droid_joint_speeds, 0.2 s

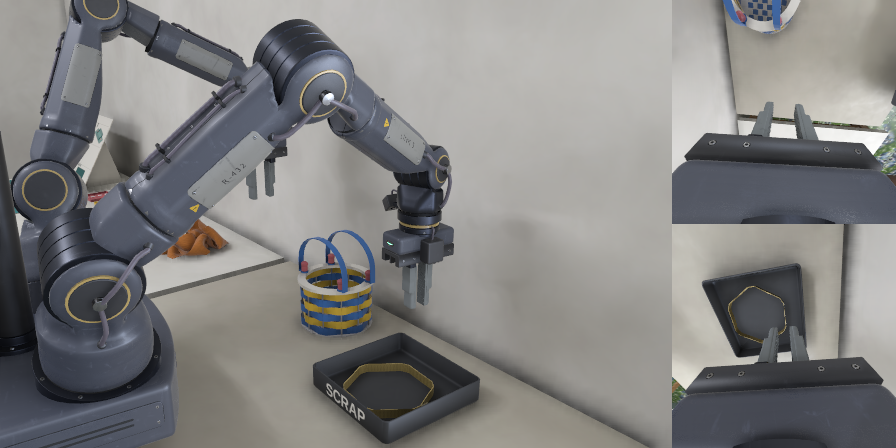R joints 4 45 11 81 -32 60 -69, 551 -200 151, -1 0 -100, 100 0 -1, 16. L joints -12 23 -10 96 -18 63 -72, 468 232 250, 0 0 -100, -99 -13 0, 30. Torso joints 561. Base. Camera -23 -924 576, 48 82 -31, 86 -51 -1

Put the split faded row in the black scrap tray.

done
